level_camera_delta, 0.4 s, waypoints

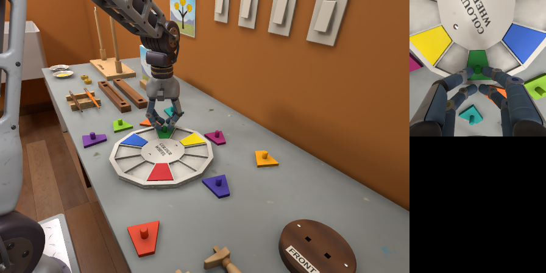R -106 364 654, 0 100 1, -100 0 -9, 13, tips 18 -14 147, 18 15 147, -18 9 145, -18 -9 145. Camera 1201, 2 53 85, 100 -4 0

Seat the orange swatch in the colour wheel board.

R480480530500500500513t500493500i500506500m500511502r500489502
